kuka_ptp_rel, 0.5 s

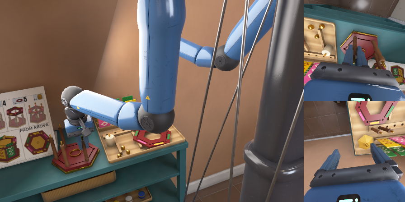R joints -22 26 78 0 -104 22, 554 -23 1004, 0 0 -100, 0 100 0, 94. L joints 34 -3 98 6 -87 -37, 399 403 901, 17 -1 -99, 5 100 0, 14. Torso joints 832. Base. Camera -410 458 1450, 82 -36 -44, -42 -91 -5

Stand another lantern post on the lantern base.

R: PTP_REL {A1 0.01, A2 -0.03, A3 0.05, A4 0.00, A5 -0.01, A6 -0.01}
L: PTP_REL {A1 -0.01, A2 -0.02, A3 1.57, A4 -0.01, A5 -1.52, A6 0.17}
L: GRIP(27.5)
